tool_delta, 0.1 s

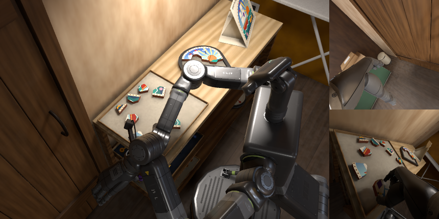R -46 1164 650, 0 100 0, 4 0 100, 30, tips 15 15 124, 15 77 125, 6 44 66, -9 40 59, -21 40 53. L -157 876 336, 0 100 1, 93 -1 36, 96, tips 15 12 123, 21 -106 124, 4 -106 125, -13 -107 122, -28 -104 102. Base. Camera 1240, -1 82 57, 100 1 0

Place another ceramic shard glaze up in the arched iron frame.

R485549495500500466485t501513498i501489499m500500497r500501498l500501498 L501500500500500500500 B500500500
